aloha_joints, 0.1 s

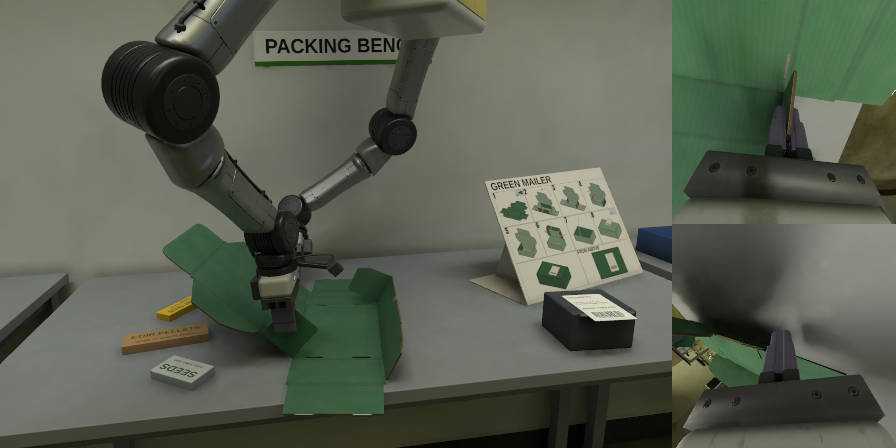R joints 15 11 -47 52 61 -58 -13, 347 -72 836, -22 49 -85, 35 -77 -53, 0. L joints 25 43 -103 97 26 -50 -73, 170 228 870, -8 -4 -100, -41 91 0, 2. Torso joints 678. Base. Camera -283 891 1245, 45 -86 -24, -89 -46 -3
[0.437, 0.759, -1.796, 1.685, 0.460, -0.868, -1.274, 0.03, 0.269, 0.193, -0.816, 0.910, 1.059, -1.019, -0.225, 0.00, 0.678, 0.000, 0.000, 0.000]

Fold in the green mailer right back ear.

[0.434, 0.754, -1.797, 1.677, 0.458, -0.870, -1.273, 0.00, 0.302, 0.132, -0.796, 0.754, 1.113, -0.996, -0.337, 0.00, 0.678, 0.000, 0.000, 0.000]
